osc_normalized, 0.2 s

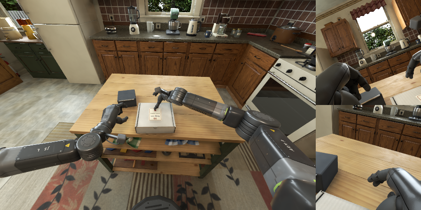R 648 -68 83, 20 48 -85, 98 -10 17, 96, tips 16 -9 122, 24 106 124, 7 106 126, -10 40 66, -22 39 60. L 509 96 146, 64 -38 -67, -72 1 -70, 25, tips 15 -19 124, 15 -75 125, 6 -44 74, -10 -40 66, -21 -40 59. Base. Camera 114 -10 554, 72 -10 -69, -13 -99 1

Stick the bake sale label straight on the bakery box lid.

[0.003, -0.002, 0.009, 0.000, 0.000, 0.000, -1.00, -0.009, 0.002, 0.000, 0.000, 0.000, 0.000, 0.000, 0.000, 0.000, 0.000, 0.000, 0.000, 0.000, 0.000, 0.000, 0.000, 0.009, 0.004, 0.000, 0.000, 0.000, 0.38, -0.001, 0.023, 0.000, -0.006, -0.025, 0.000, 0.000, 0.000, 0.000, 0.000, 0.000, 0.000, 0.000, 0.000, 0.000, 0.000, 0.000, 0.000]
